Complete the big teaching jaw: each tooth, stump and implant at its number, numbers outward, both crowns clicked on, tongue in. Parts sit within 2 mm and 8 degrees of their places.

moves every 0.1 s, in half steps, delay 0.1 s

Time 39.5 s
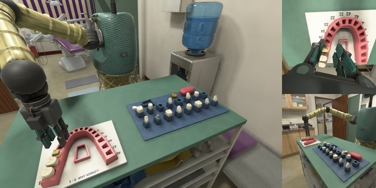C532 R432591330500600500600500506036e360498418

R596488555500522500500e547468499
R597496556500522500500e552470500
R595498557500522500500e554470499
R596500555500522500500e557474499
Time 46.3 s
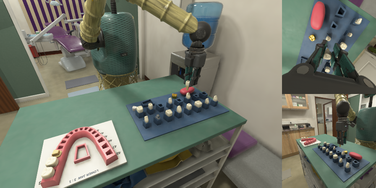C532 R563581406501600500554500416022e459474439

R406498449500480500500e418490467
R405500450500480500500e417492468
R405500450499480502500e417496471
R405500450500480503500e418500474
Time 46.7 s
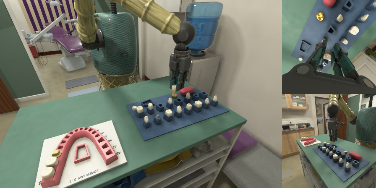C532 R542581396501600500567500425022e440472432

R405498450500478503500e417502476
R405498450500478500500e416504477
R406500449500480500500e417506478
R405500450500480503500e418510481
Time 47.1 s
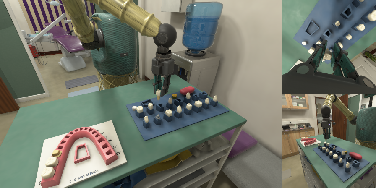C532 R519581384501600500579499439022e417473426

R406500449499480502500e418512484
R407500452500480500500e419514487
R407498452500480500500e420514488
R405498450499480502500e423516492
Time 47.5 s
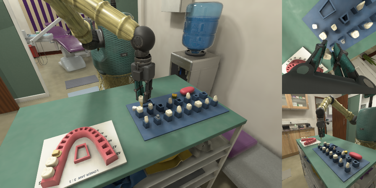C532 R499581373501600500587499451022e399476423

R405500450500480503500e424518493
R405500450500480503500e426522494
R406498449499480502500e426522497
R406500449500480500500e430522499
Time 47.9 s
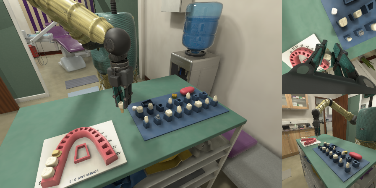C532 R478581362500600500594500465022e382481422

R407498452500480500500e431524500
R407500452499480502500e433526502
R407500452499480502500e437526502
R407500452499480502500e442526503
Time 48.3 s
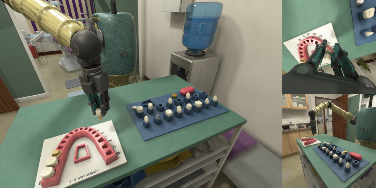C532 R460581353501600500598499478022e371485422

R407498452499480502500e445526505
R407500452500480503500e448528505
R410504451502480501500e453528504
R418514457500482500500e460528501
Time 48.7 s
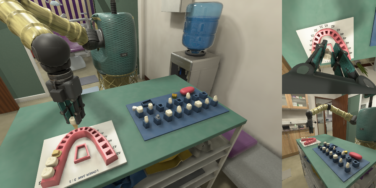C532 R438581341500600500600500495022e355492423

R443524470499486502500e473524500
R469526485499490502500
R491516496
hold
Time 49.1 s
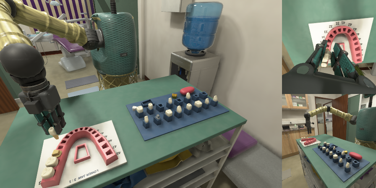C532 R426587335500600501600500505022e352497423

hold
R502498501
hold
R504498501
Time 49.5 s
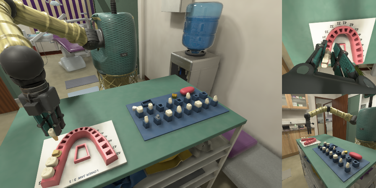C532 R426587335500600500600500505022e352497423

hold
R503498502
hold
hold
R501508498
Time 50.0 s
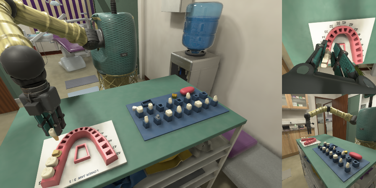C532 R427587335500600500600500505022e352496423

R500518497
R500530497
R500536500
R502538501e501516491
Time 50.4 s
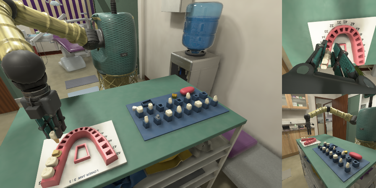C532 R427591334500600501600500505022e353498421

R502536501e499518492
R500534503
R500528503
R502520501
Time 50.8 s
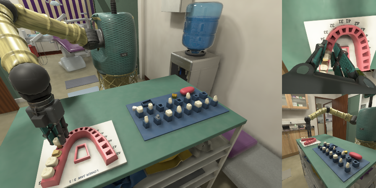C532 R427599334500600501600500505022e353501420

R502516501
R500514500
R500510500
hold
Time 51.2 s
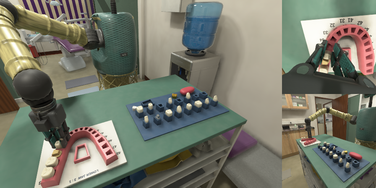C532 R427603334500600500600500505022e354502419

hold
R502500501500500500510
R502498501500500500508
R502496501
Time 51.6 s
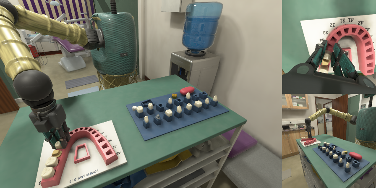C532 R427603334500600500600500505028e354502419

R500490500
R499476502
R503462502500500500506e495490507
R520448509500506500500e504480508
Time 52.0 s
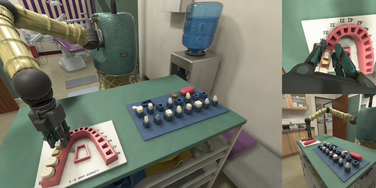C532 R427600334500600500600500505030e353501420

R540444516499514502500e517470507
R569454527499520502500e539466500
R592472536500524500500e555466495
R603488541500524500500e565468492
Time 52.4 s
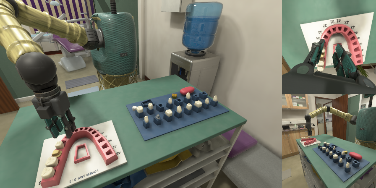C532 R437590338500600500600500493036e360494420

R605496542500524500500e570472491
R603500541500526500500e572476492
R603500541501526498500e573478493
R605500542501526498500e575478494
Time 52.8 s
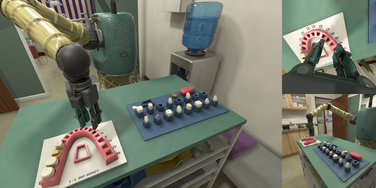C532 R460589347499600500597501474036e376488418

R605500542500526500500e578480496
R605500542498524499500e580482498
R603500541500524497500e580484500
R603498541501526498500e585484504
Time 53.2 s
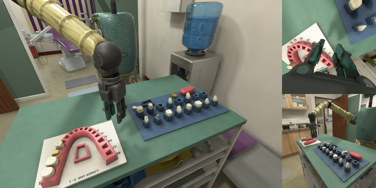C532 R482589356499600500590500457036e394484418

R603498541500526500500e586488507
R605498542498524499500e585490508
R603500541500524497500e586492509
R602500543501526498500e587494512
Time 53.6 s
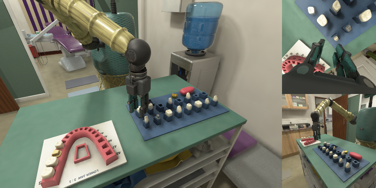C532 R504589364500600500580500440036e413481420

R602500543500526500500e590496514
R603500541498526499500e589498519
R603498541498524499500e588502521
R603498541501524498500e587506522
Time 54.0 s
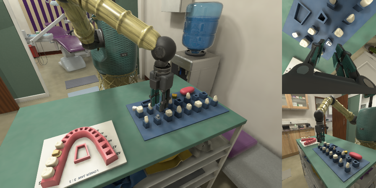C532 R527589373499600500567500426036e433481423

R603500541501526498500e589508523
R602502543498526499500e588510528
R602502543498524499500e587516529
R597508539498524499500e584522527
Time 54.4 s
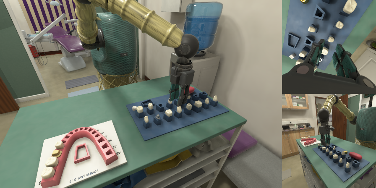C532 R546589380499600500553500415036e448483427

R588520535501524498500
R557534523501516498500
R525536510498508499500
R506522502
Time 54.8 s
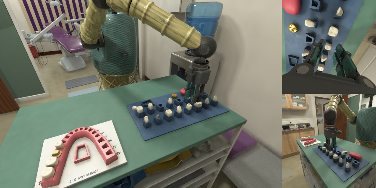C532 R564594387499600501539501408036e465489432

R500506500
hold
hold
hold
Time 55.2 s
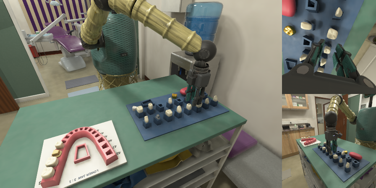C532 R565596387500600500538500408036e465489432

hold
R497500500
hold
hold
hold
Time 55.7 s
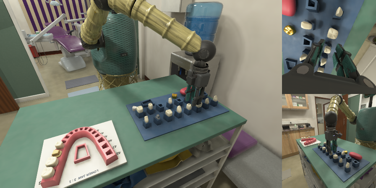C532 R564596387500600500538500408036e465489432

R500510503
R502522504
R503530502
R502532501e504518491
R499526502
